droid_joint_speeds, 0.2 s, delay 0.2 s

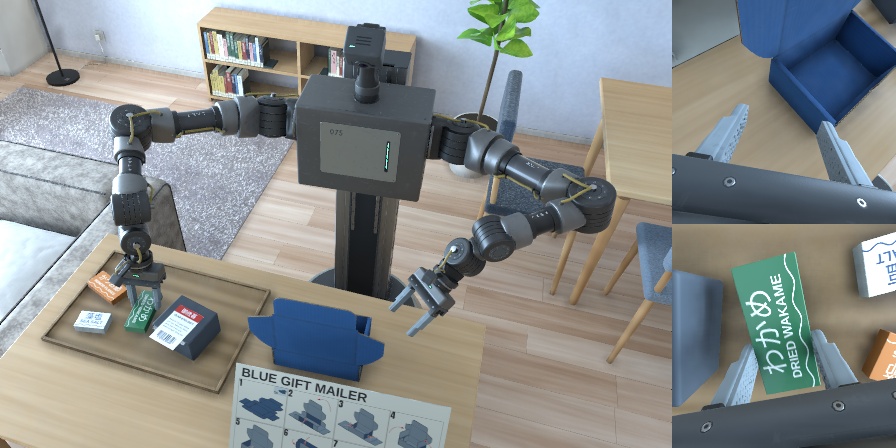R joints 107 57 -123 93 -60 2 -59, 557 -475 55, 21 2 -98, 8 -100 0, 53. L joints 101 56 -109 127 -34 -14 -78, 523 190 144, 46 -56 -70, -77 -63 0, 70. Torso joints 652. Base. Camera 1356 199 1227, -71 -15 -69, -22 98 1

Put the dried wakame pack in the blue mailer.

[0.09, 0.02, 0.04, 0.02, -0.11, 0.04, 0.00, 0.60, 0.00, -0.01, 0.00, 0.00, 0.00, 0.00, 0.00, 0.36, 0.000, 0.000, 0.000, 0.00]
